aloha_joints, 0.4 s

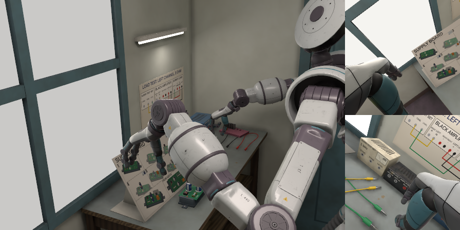R joints 70 71 -67 102 56 -40 28, 714 -413 119, 6 1 -100, 97 23 6, 18, tips 22 31 153, 22 85 155, 8 55 93. L joints 21 60 23 123 61 -89 18, 561 506 342, 0 0 -100, -100 0 0, 119, tips 21 14 152, 30 -130 154, 6 -130 154. Torso joints 495. Base. Camera -128 1399 905, 51 -80 -32, -85 -53 -3
[0.362, 1.053, 0.408, 2.149, 1.066, -1.548, 0.317, 1.00, 0.021, 0.014, 0.152, 0.030, -0.130, 0.154, 0.006, -0.130, 0.154, 1.225, 1.234, -1.165, 1.789, 0.973, -0.696, 0.486, 0.15, 0.022, 0.031, 0.153, 0.022, 0.085, 0.155, 0.008, 0.055, 0.093, 0.495, 0.000, 0.000, 0.000]

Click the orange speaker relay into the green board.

[0.359, 1.052, 0.405, 2.148, 1.063, -1.547, 0.316, 1.00, 0.021, 0.013, 0.152, 0.030, -0.130, 0.154, 0.006, -0.130, 0.154, 1.235, 1.254, -1.159, 1.622, 1.021, -0.665, 0.490, 0.15, 0.022, 0.032, 0.153, 0.022, 0.085, 0.155, 0.008, 0.055, 0.093, 0.496, 0.000, 0.000, 0.000]
